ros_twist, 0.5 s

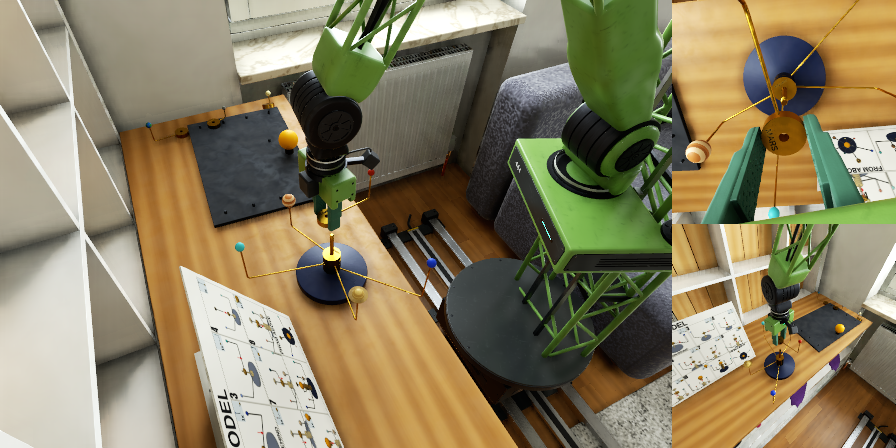R 654 187 185, 0 -1 -100, -53 85 0, 37. Base. Camera 653 727 786, -2 -66 -75, -100 2 1

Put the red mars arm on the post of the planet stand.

twist: {linear: {x: -0.019, y: -0.002, z: -0.057}, angular: {x: 0.00, y: 0.00, z: 0.00}}
gripper: {position: 0.000}
cmd_vel: {linear: {x: 0.001, y: -0.003}, angular: {z: 0.003}}
